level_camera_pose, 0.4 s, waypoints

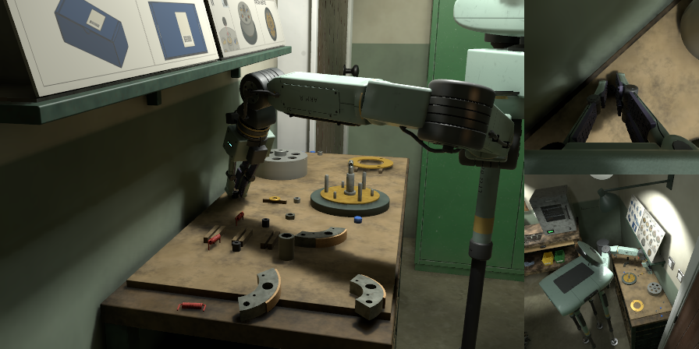R -58 346 1149, -25 88 40, 85 0 53, 13. Camera 1244, 0 27 96, 100 1 0
R485586537475588540585500553013

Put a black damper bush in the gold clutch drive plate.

R520578525475588540585500553008
